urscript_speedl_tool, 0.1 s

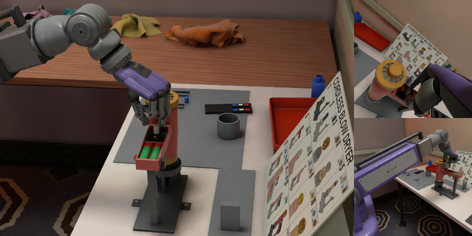R -68 584 1033, 0 100 0, 97 0 -26, 5, tips 15 31 122, 16 65 123, 7 36 86, -8 32 78, -18 33 70. Base. Camera 795, -2 49 87, 100 4 0

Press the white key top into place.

speedl(in_tool([-0.008, -0.040, -0.031, 0.00, 0.00, 0.00]), a=5)
rq_move(242)
set_thumb([0.000, 0.000, 0.000])
set_index([0.000, 0.000, 0.000])
set_middle([0.000, 0.000, 0.000])
set_ring([0.000, 0.000, 0.000])
set_little([0.000, 0.000, 0.000])
set_base([0.000, 0.000, 0.00])
